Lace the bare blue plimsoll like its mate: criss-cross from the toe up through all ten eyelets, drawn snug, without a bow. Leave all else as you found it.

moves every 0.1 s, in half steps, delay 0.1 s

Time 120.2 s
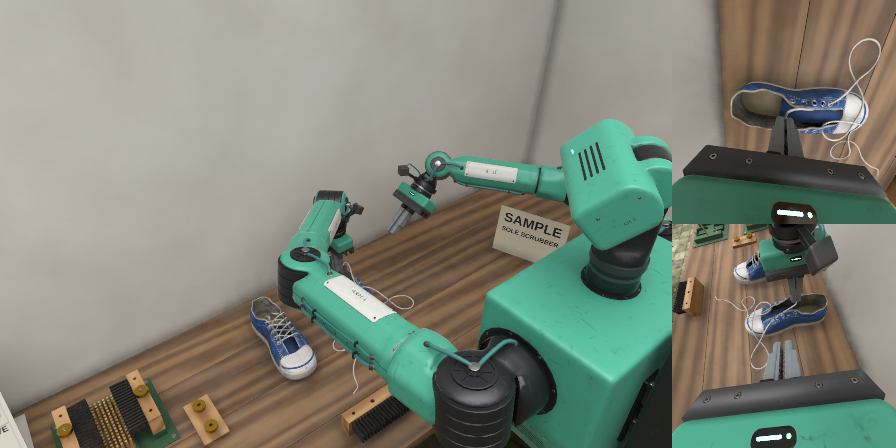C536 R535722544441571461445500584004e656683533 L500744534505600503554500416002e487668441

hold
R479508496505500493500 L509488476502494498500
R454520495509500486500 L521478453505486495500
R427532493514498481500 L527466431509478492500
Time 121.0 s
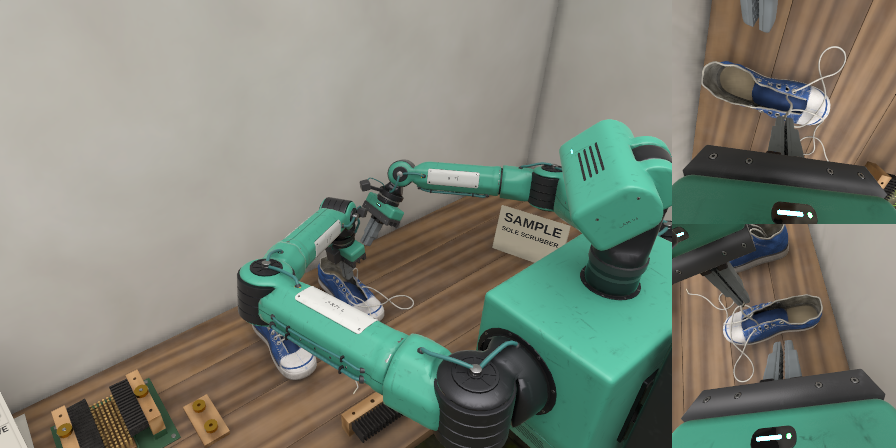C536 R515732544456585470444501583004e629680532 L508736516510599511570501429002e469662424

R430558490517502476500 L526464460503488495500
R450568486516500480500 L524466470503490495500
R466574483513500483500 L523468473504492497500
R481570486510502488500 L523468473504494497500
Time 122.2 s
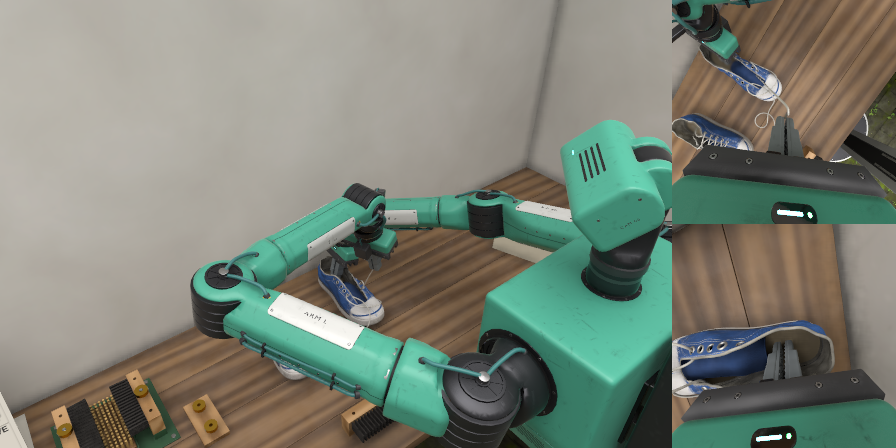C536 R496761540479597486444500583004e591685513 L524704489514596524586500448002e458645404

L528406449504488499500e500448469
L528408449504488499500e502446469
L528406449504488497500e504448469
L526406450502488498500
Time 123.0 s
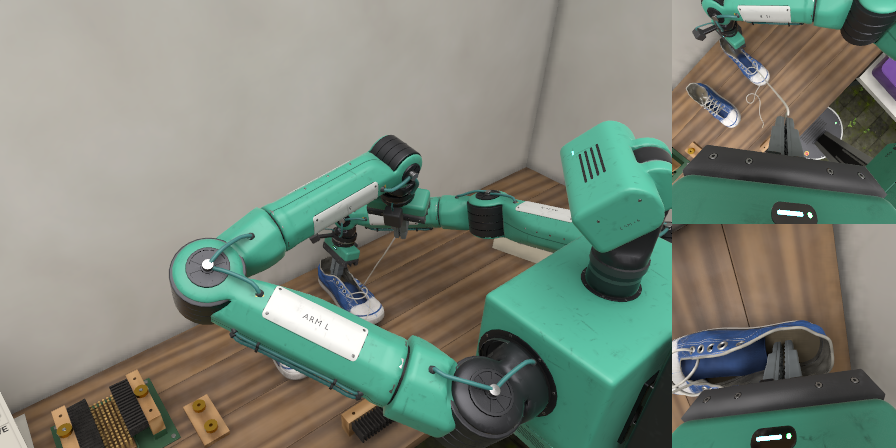C536 R496761540479597487444500583004e592685513 L535663467511594531594500466002e459622389

L517450472500494500500e509470484
L509474486500496500500
hold
R504506497500500498500
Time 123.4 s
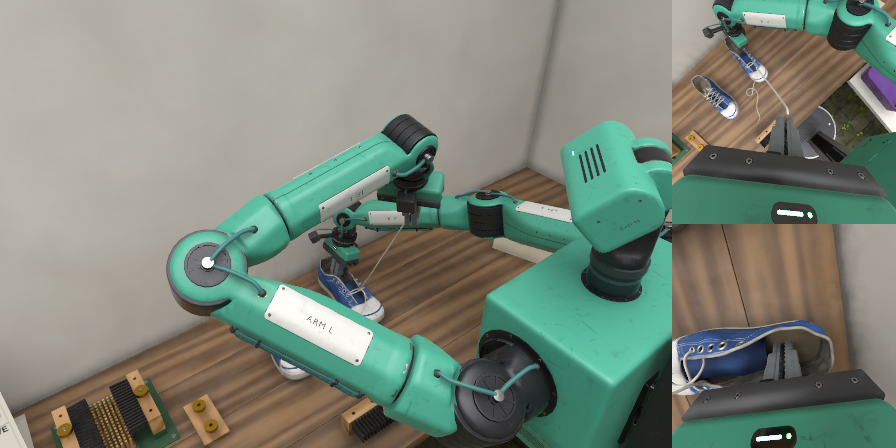C536 R496761540479597487444499583004e591685513 L538651460510594533596500470002e461615385

hold
L502498502
hold
hold
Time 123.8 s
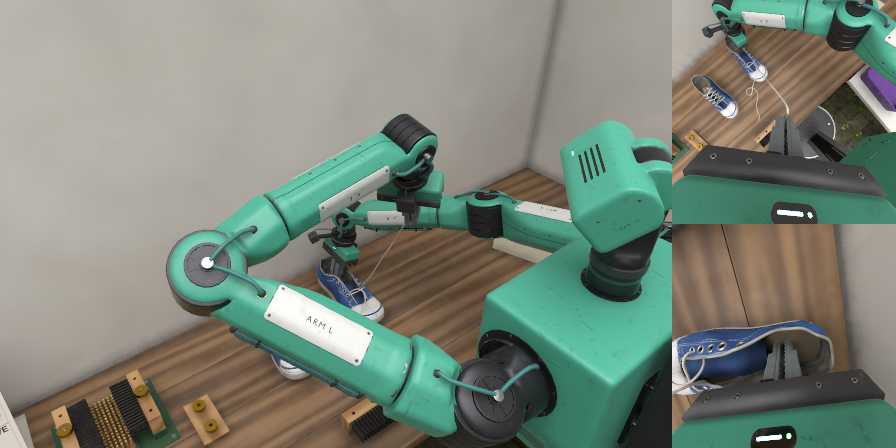C536 R496761540480597487444500583004e591685513 L538651460510594533596500471002e461616385

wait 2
L504500501
hold
L502498502
hold
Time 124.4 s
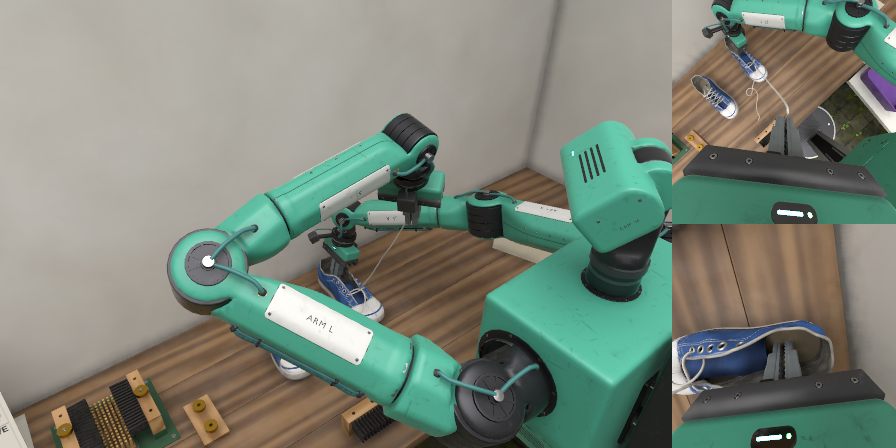C536 R496761540480597487444500583004e591685513 L538651461510594533596500471002e461615385

hold
hold
hold
R504484497 L505518515498498500500
R506460499498500502500 L509536535496496501500
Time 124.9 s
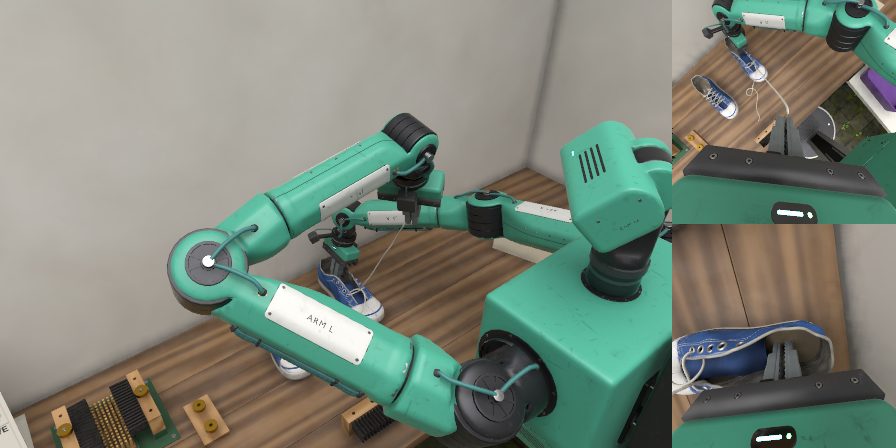C536 R496761540480597487444500583004e591685513 L538652461510594533596500471002e461615385

R513430505497500507500 L513554552494494501500
R525412511494500509500 L517568564494492501500
R536408515490500512500 L519574570492492502500
R543412518489500515505 L517574570493492504500e524520577
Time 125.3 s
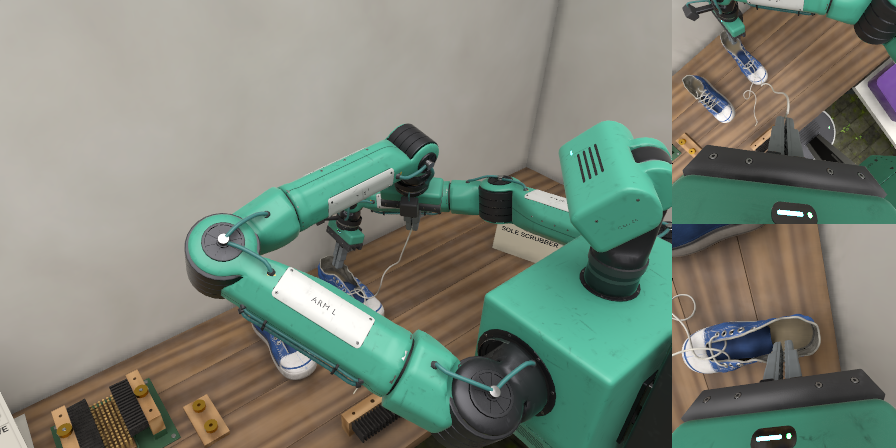C536 R499746541476596484445500583004e599680520 L540665473508596528597499475002e464618397

R556424523489500515500 L515574570495492503500e527520572
R567434527489500517504 L515576570494492501500
R575446527489500517500 L516576568492490502500
R578446529489500515505 L514576567492490502500
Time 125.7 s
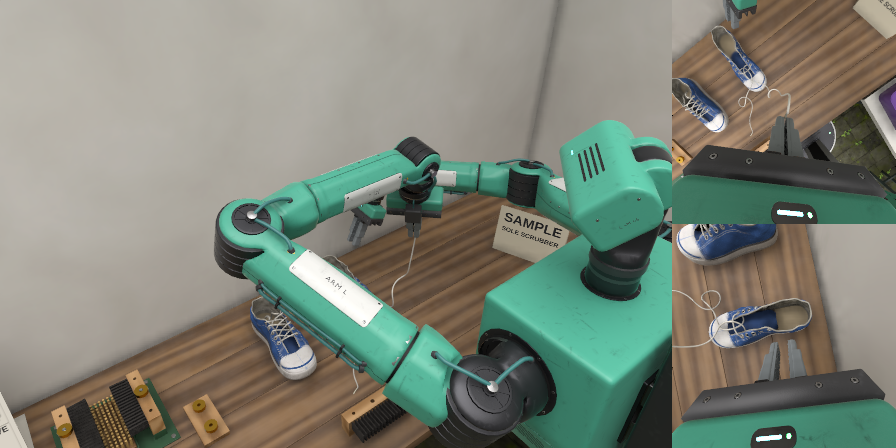C536 R512730547464590477445499583013e617675530 L544682489505597522598499482002e470623413

R576448529489500515500 L508578547494484501500
R569450527489500515500 L498582519494476501500
R555460519492498512500 L485570479494470501500
R537470513495498507500 L477558450494468501500
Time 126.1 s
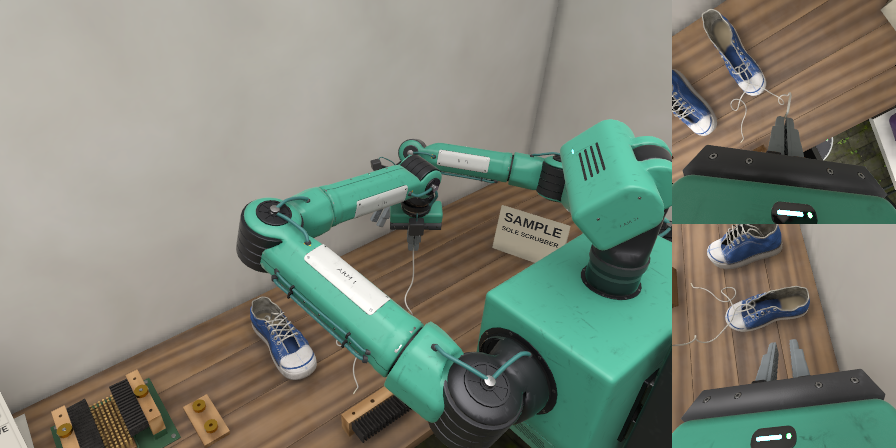C536 R528720554454584470445500584018e638675535 L545700497501599517600499496002e475631425

R519484502497500505500 L469554441496466499500
R504494499498500502503 L464552446496464499500e474516473
L460552457494464499500e479518478
R500498498 L458552464494464499500e477524476
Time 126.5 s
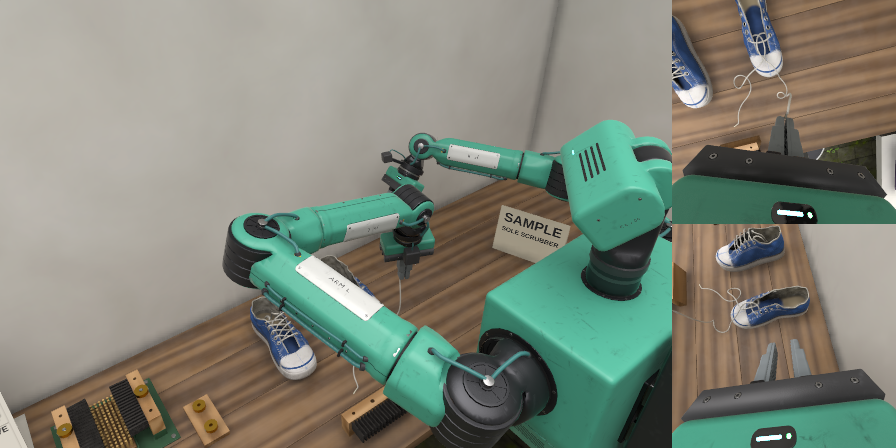C536 R531717555452582468445500583021e643675535 L538712486498599513597499522002e470635420

L459554468496464499500e477528476
L461552467496464499500e479528478
L464552467495464497500e481530479
L468550466495466497500
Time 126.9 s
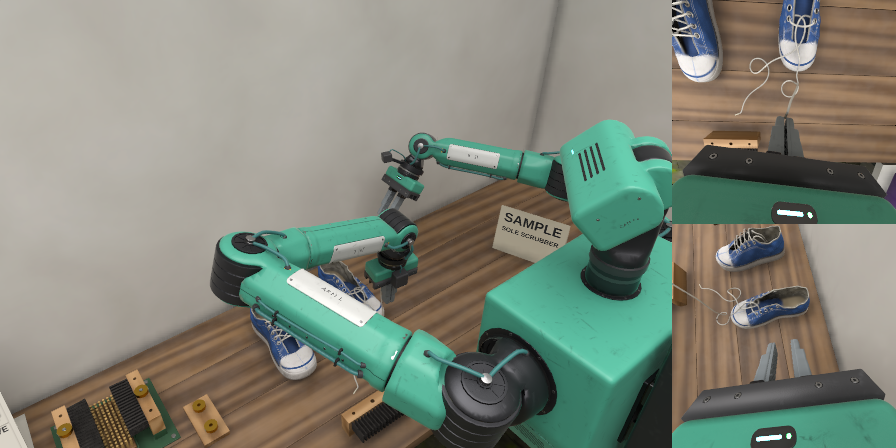C536 R531717555452582468445500583021e643675535 L529724479496600508588500548002e466640415

L481550465498466498500
L497552466498464498500
L518552468495464497500
L535552470495466497500
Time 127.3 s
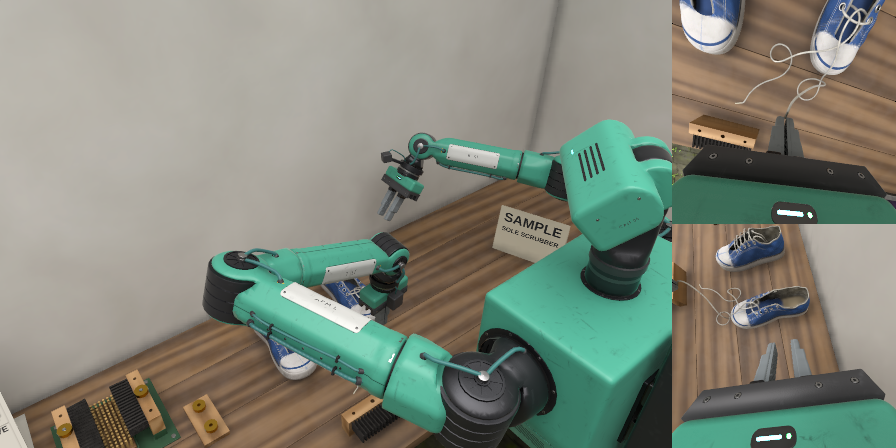C536 R531717555452582468445500583021e643675535 L526736472496600504571499570002e462646412

L549552480497466496500
L557552488499464496500
L558550502499464496500
L555550517497466495500e532544546
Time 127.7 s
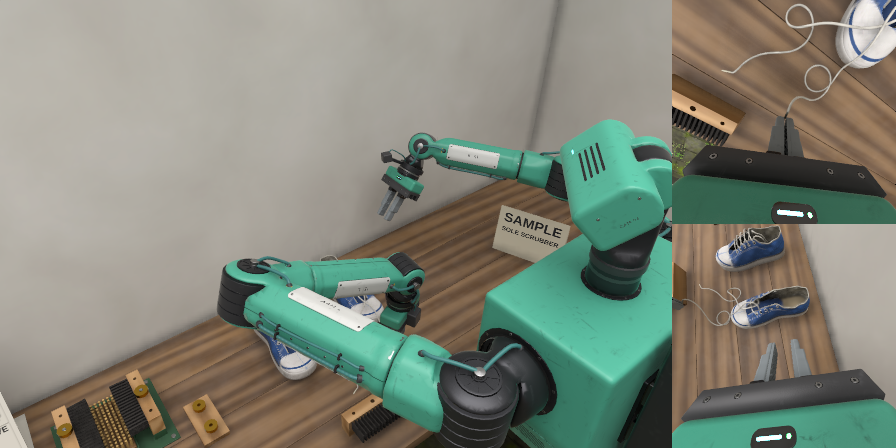C536 R531717555452582468445500583021e643675535 L537747468498600502550499587002e465656418

L550546522497466495500
L541538522499464496500
L528530517501464496500
L517520513501464496500
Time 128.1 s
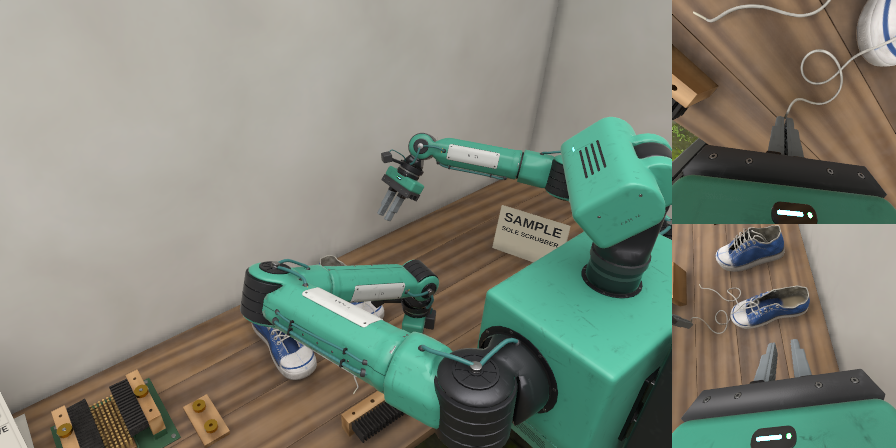C536 R531717555452582468445500583021e643675535 L547757473502600500525500597002e472665427

L510514508501464494500
L505510505501466494500
L505512503501466496500
L509518502499470496500e505518503
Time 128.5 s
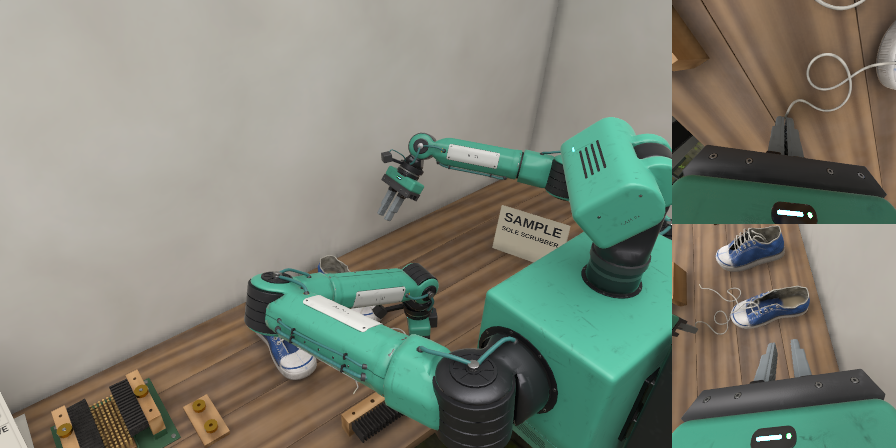C536 R531717555452582468445500583021e643675535 L549760475506600501498499600002e473671427

L517522503500482498500
L521522502500494500500
L515514501
L506506499500500500514
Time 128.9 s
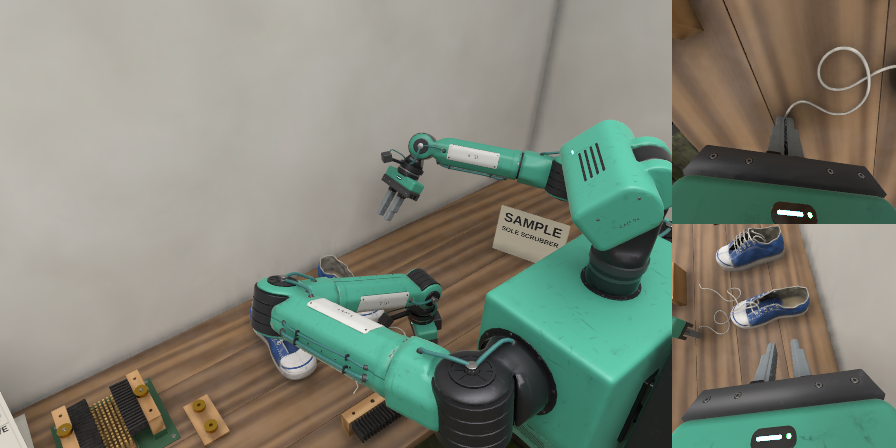C536 R531717555452582468445500583021e643675535 L553765476507600501487500599002e475675429

hold
hold
hold
hold
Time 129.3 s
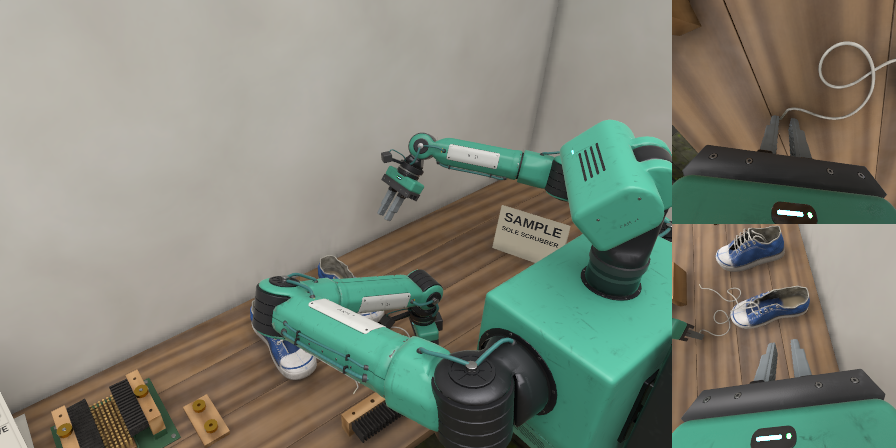C536 R531717555452582468445500583021e643675535 L553766476507600501487500599016e476676429

hold
hold
L499498496
L497498495
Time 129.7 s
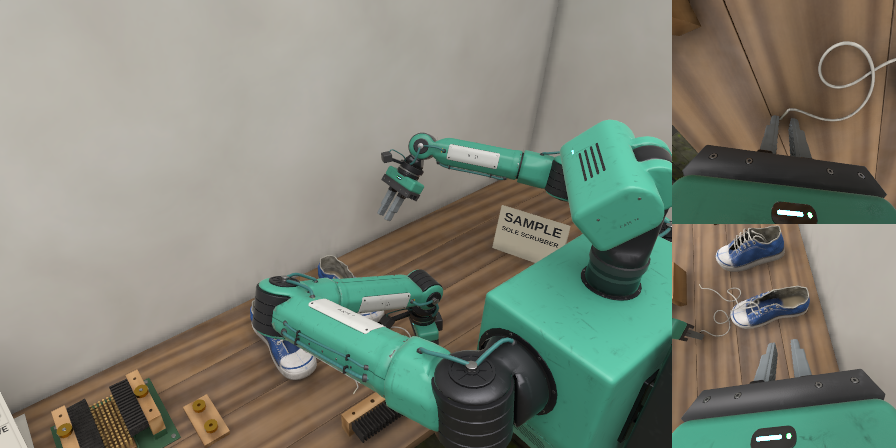C536 R531717555452582468445500583021e643675535 L553766476507600501487500599016e476676429

hold
hold
hold
hold
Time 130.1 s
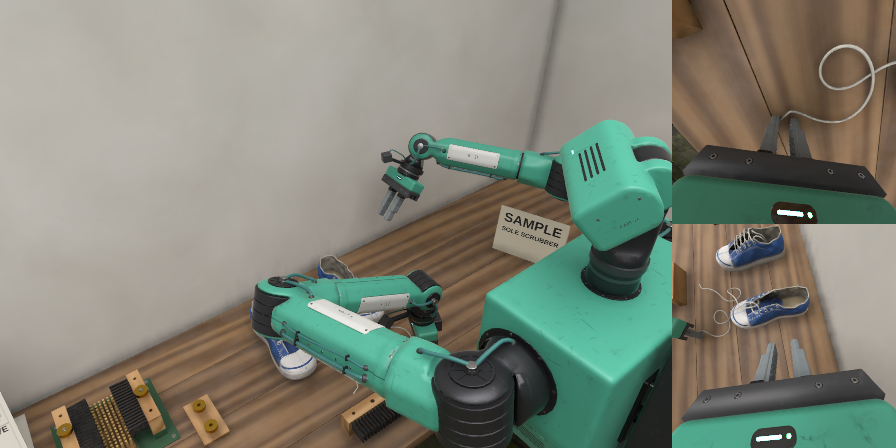C536 R531717555452582468445500583021e643675535 L552766476507600501487500599016e476676429

hold
R515498483500510498500 L500474498502500500503
R531498465500520498503e554494503 L499450496502502500506
R551498449502528498500 L496438493500510500500
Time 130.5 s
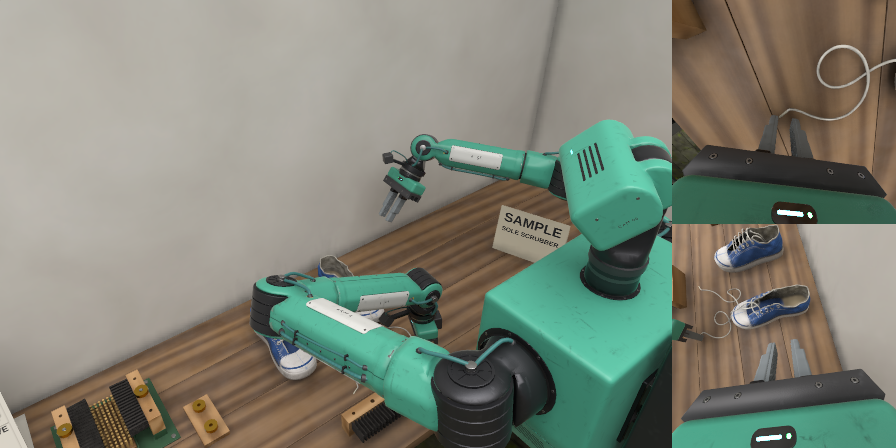C536 R533717553451582470449501586021e646675535 L552762476507600502487499599022e475675429

R559496441502532498500 L492442489500520500500
R562498436500534498500 L485456487500528498500
R562498434500536498503 L481474486500534498500
R562500436500536498500 L479486486500536500500
